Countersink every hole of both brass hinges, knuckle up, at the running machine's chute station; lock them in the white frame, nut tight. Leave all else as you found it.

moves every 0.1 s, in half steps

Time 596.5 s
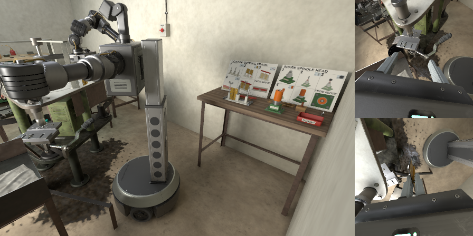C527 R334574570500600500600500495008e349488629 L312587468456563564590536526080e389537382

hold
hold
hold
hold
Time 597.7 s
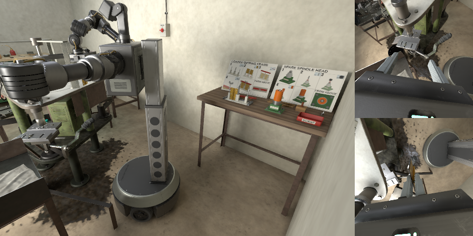C527 R334574570500600500600500495008e349488629 L312587468456563564590536526080e389537382

hold
hold
hold
hold
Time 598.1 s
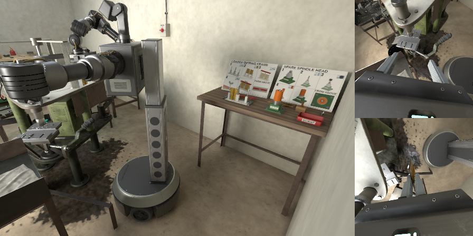C527 R334574570500600500600500495008e349488629 L312587468456563564590536526080e389537382

hold
hold
hold
hold
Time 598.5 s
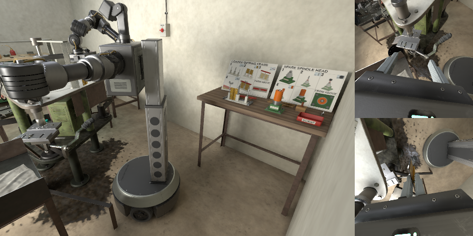C527 R334574570500600500600500495008e349488629 L312587468456563564590536526080e389537382

hold
hold
hold
B493500499
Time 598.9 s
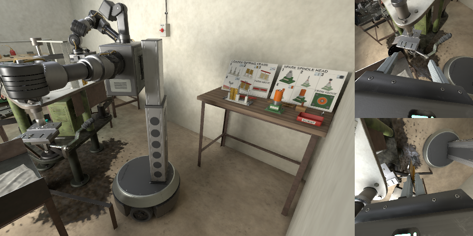C527 R334574570500600500600500495008e349488629 L312587468456563564590536526080e389537382

B480500496
R504496500500500502500 B465500494
B453500492
B444500491
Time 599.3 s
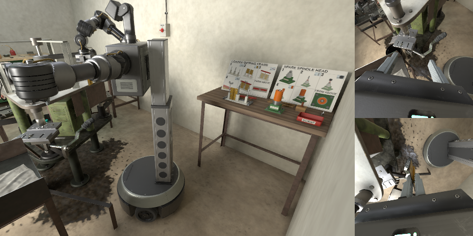C527 R347574571500600500600500493008e363488629 L323587470457564564590536525080e399537382

B439501490
B437501489
B439501490
B444500491
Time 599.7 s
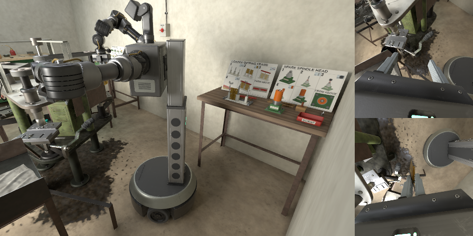C527 R374574572499600500599501490008e391488630 L347587471459563566591536522080e420537381

B453500492
B465500494
B479500496
B492500498
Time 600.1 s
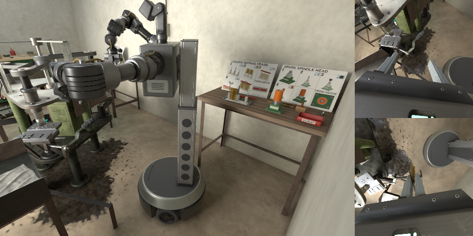C527 R391573572499600500599501488008e409488629 L362586472460563566591536520080e433537381

B499500495
R496502500 B501500490
B501500484
B500500479
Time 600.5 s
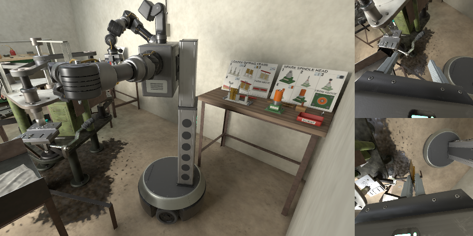C527 R391574574500600500599500486008e411488631 L360587475462563567592536518080e429537382

L502498502 B500500474
R500500502 B500500468
L498500502 B500500463
R500500502 B500500457
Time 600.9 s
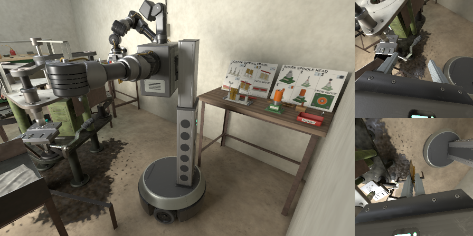C527 R396574583500600500597501477008e420488638 L355587487468563571593536510080e416537388

B500500454
R502498502 B500500448
B500500444
B500500439
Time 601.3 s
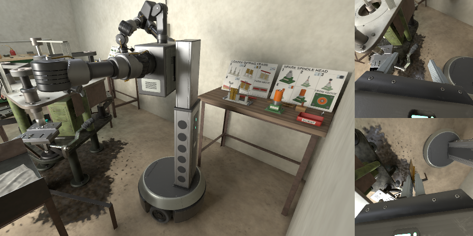C527 R405574596500600500593501463008e437488647 L350587507479563575593536496080e395537401

L500500502 B500500436
R502498502 B500500432
B500500429
B500500425
